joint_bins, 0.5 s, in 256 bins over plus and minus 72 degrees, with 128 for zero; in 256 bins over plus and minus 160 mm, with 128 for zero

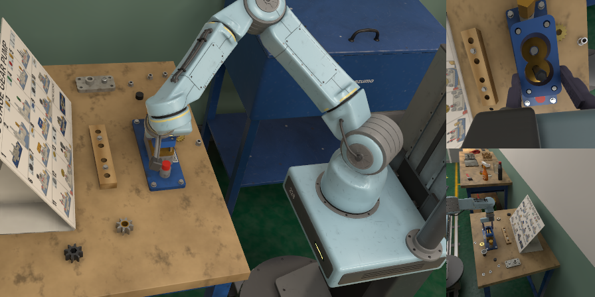R joints -125 -60 -109 110 -119 104 107, 533 -185 93, 0 -50 -87, -100 0 0, 55. Torso joints 524. Camera 821 788 1071, -32 -65 -69, -94 28 17

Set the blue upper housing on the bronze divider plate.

127 125 126 129 125 127 132 161 128
